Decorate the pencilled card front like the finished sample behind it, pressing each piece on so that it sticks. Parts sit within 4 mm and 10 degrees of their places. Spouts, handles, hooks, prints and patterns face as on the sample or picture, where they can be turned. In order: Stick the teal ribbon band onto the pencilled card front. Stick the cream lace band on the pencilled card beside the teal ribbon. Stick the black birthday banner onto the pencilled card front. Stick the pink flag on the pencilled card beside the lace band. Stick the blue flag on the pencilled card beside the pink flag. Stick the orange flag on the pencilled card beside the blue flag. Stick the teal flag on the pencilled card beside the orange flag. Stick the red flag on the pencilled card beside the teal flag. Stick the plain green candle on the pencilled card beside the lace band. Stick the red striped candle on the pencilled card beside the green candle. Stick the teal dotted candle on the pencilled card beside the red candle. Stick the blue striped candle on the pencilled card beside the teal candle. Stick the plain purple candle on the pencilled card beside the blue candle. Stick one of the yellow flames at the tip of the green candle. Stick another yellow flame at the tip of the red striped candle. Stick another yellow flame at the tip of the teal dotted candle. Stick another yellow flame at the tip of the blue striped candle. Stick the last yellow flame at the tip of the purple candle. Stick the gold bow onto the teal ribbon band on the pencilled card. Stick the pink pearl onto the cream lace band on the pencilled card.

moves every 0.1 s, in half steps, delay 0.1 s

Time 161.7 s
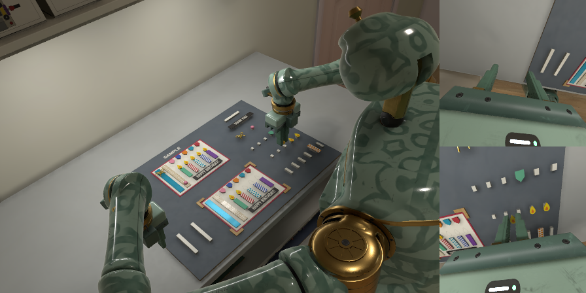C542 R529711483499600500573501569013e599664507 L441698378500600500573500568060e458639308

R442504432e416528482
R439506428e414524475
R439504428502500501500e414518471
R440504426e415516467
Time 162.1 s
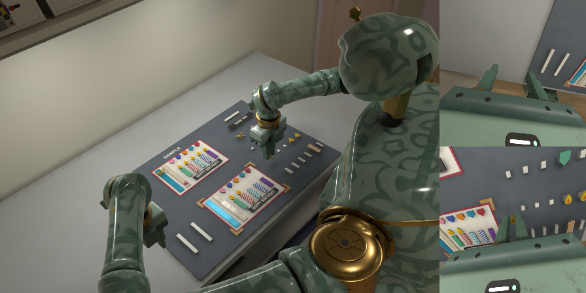C542 R516712469499600500573500568013e582669503 L441698378500600499573500568060e458639308

R441506429e418514464
R445506434e428510464
R452504441e438508463
R464504453e454508468
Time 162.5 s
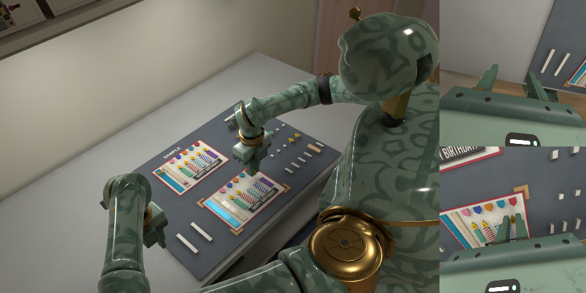C542 R504714454500600501573500568013e564672496 L441698378500600499573500568060e458639308

R473506464e467508474
R482510476
R488510485
R495508492
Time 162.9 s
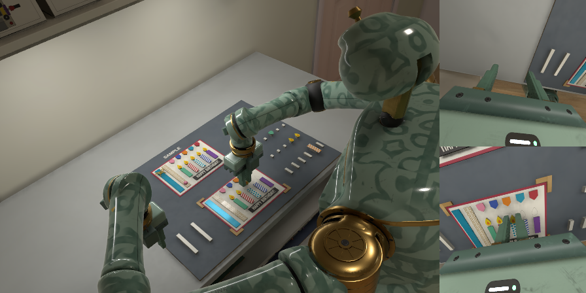C542 R498716447499600501573500568013e556674490 L441698378500600500573500568060e458639308

R499504497
hold
hold
hold
R500506500
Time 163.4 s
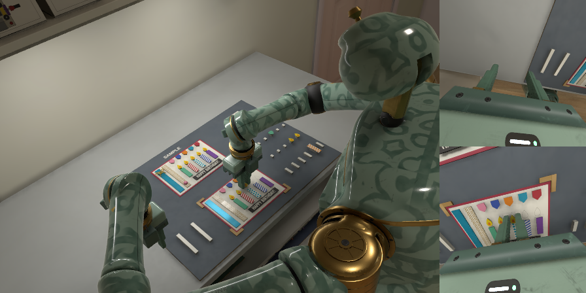C542 R498717447499600500573500568013e555675489 L441698378500600500573500568060e458639308

R500512500
R500510500
R500506500
R501504498
